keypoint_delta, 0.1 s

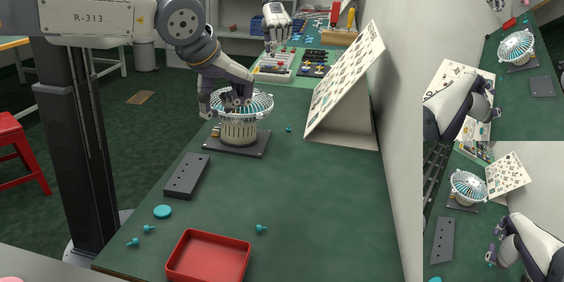R 19 269 586, 0 100 0, 75 0 66, 9, tips 18 30 107, 18 64 108, 7 44 74, -10 40 66, -21 39 59. L 182 268 1072, 2 100 0, -16 0 99, 18, tips 15 -24 124, 15 -70 125, 6 -44 74, -10 -40 66, -21 -39 60. Base. Camera 459, 0 48 88, 100 0 0

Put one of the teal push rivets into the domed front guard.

R500500500t500500500i500500500m500500500r500500500l500500500 L505500504494500504498500495t500501500i500500500m500500500r500500500l499500499 B500500500
